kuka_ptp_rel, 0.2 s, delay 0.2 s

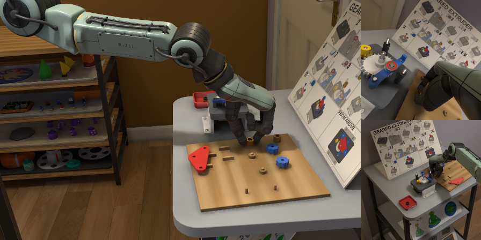R joints 30 2 81 15 -48 -24, 538 -200 27, 0 0 -100, 98 -21 0, 4, tips 20 39 148, 21 71 150, 8 52 84, -13 49 74. Torso joints 825. Camera 193 -927 483, 22 86 -45, 96 -28 -7

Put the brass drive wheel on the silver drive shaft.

PTP_REL {A1 0.02, A2 -0.34, A3 2.01, A4 -0.33, A5 -1.61, A6 0.51}
GRIP(0.0)
SET_index({index_x -0.3, index_y 1.0, index_z 0.6})
SET_middle({middle_x 0.0, middle_y 0.0, middle_z -1.9})
SET_ring({ring_x 0.0, ring_y 0.6, ring_z -1.5})
